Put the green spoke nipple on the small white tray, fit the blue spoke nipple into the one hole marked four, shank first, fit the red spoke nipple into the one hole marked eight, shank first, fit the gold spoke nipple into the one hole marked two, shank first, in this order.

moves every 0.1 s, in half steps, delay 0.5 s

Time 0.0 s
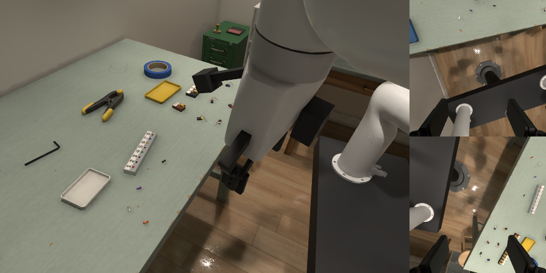C542 R551566379493600494400494506089e659520406 L522567311499600507564495576089e580517218

hold
L496502501498498502500
L479506507496494509500
L451512517492486520500
L419518530489476535500
L393526544486470548500
L374532562488472558500
L367540583493478563500
L371552602501486561500
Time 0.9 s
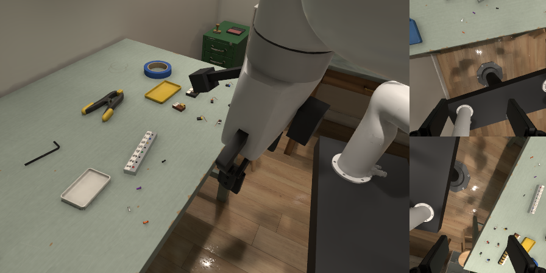C542 R551566379493600494400494506089e659520406 L517568312493600504561501579089e580516221

L388568623510496555500
L407590637518506545500e427524596
L440604636527514531500e416532574
L467610630534520517500e410538555
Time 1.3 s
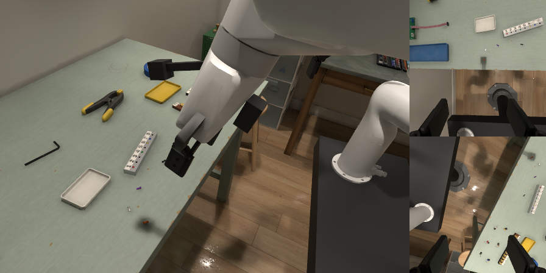C542 R551566379493600494400494506089e659520406 L493574324458591492539526588089e575514237

L490606613536520504500e419540540
L507590595534520497500e428538528
L514572573529516494500e442532517
L515552550523512493500e457526509
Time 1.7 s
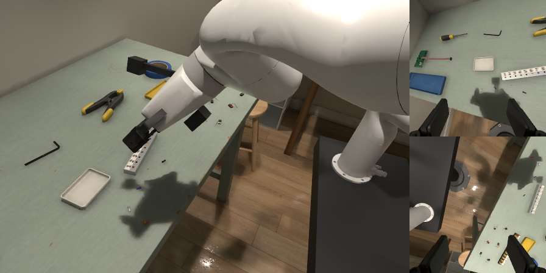C542 R551566379493600494400493506089e659520406 L475590350434575501532527591089e561519257

L512526528515508495500e476514501
L504508509
L500502502
hold
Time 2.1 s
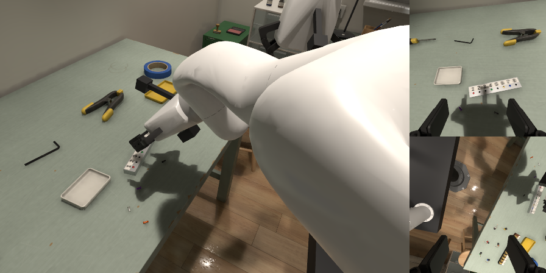C542 R551566379493600494400493506089e659520406 L474607368435572523541509591089e549525263

hold
hold
hold
hold
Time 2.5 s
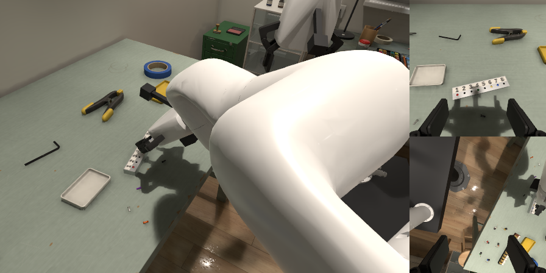C542 R551566379493600494400494506089e659520406 L476612373438572531545500589089e543528264

L498502500502500502460
L497504503504500507460
L493510504507500513460
L491514506511500520460
L482518504512500528460
L483520508515500531469
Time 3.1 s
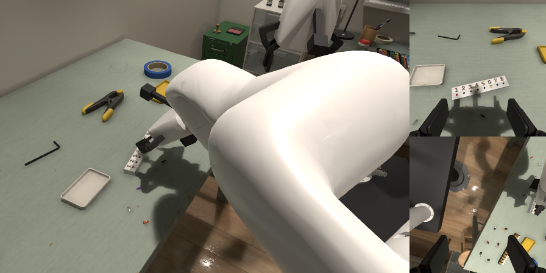C542 R551566379493600494400494506089e659520406 L476612373438572532546500589089e543528264

L484520510515500531500
L485518507515500530500
L487516507514500528500
L489518506511500524500
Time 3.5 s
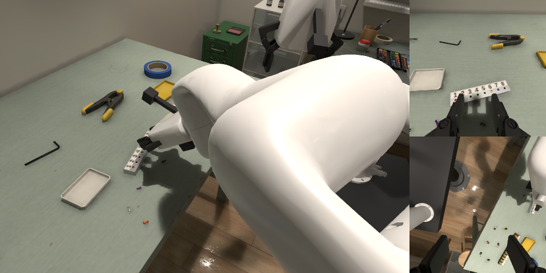C542 R551566379493600494400494506089e659520406 L474615373431563536545500589036e543529266

L491520506508500519500
L493524504507500515500
L497522503
L498522500
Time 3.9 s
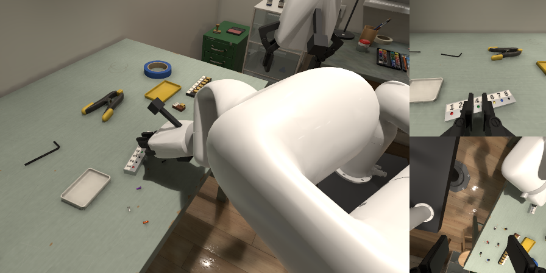C542 R551566379493600494400494506089e659520406 L470619375419541542546500589014e542533271

L500512500500500502500
L500510500500500502500
hold
hold
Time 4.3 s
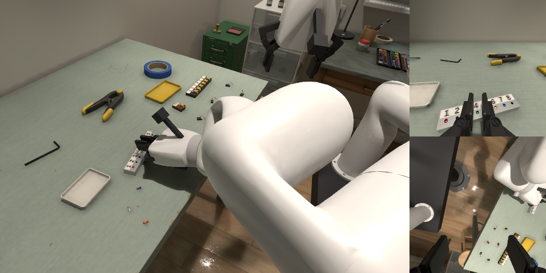C542 R551566379493600494400494506089e659520406 L469623376415530544546500589014e540536275

hold
hold
hold
hold
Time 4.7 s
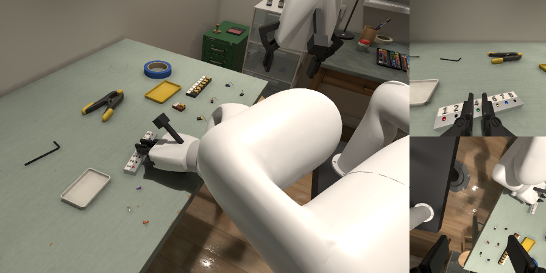C542 R551566379493600494400494506089e659520406 L469626376415529544546500589014e540537276

hold
L500502500
hold
L502504500500500502500
L502504500
L502508500500500502500
hold
L500504500
hold
